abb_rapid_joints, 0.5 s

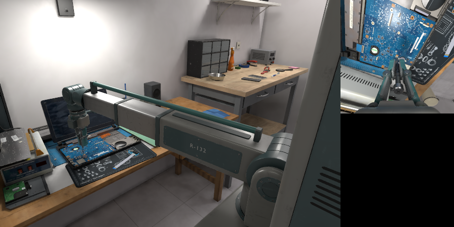R joints -12 92 156 157 -1 -91 -101, 811 157 84, 3 -2 -100, -92 -39 -2, 10. Torso joints 543. Base. Camera -76 457 576, 67 -63 -38, -68 -73 1
MoveAbsJ [-12.0,92.1,155.6,156.7,-1.3,-90.6,-100.8], vmax, fine, tool0;
g_MoveTo 9.6;
Set_torso [543.1];
Set_base [0.0,0.0,0.0];

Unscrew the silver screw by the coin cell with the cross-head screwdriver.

MoveAbsJ [-11.9,91.4,158.1,159.2,-2.1,-91.1,-128.5], vmax, fine, tool0;
g_MoveTo 0.3;
Set_base [0.0,-0.1,0.0];
